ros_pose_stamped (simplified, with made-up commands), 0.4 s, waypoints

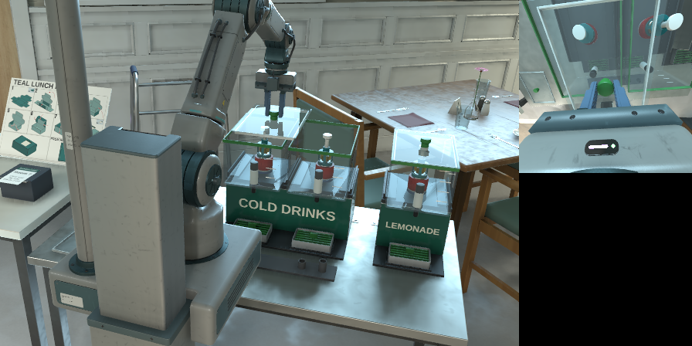R 631 -18 1106, 0 0 -100, 5 -100 0, 29. Base. Camera -857 -427 1620, 87 26 -42, 30 -95 3
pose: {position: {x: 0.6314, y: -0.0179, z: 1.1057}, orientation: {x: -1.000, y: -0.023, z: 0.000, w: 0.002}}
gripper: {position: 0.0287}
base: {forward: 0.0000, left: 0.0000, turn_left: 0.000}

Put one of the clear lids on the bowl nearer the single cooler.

pose: {position: {x: 0.6860, y: -0.1515, z: 1.0998}, orientation: {x: -1.000, y: -0.022, z: -0.001, w: 0.000}}
gripper: {position: 0.0187}
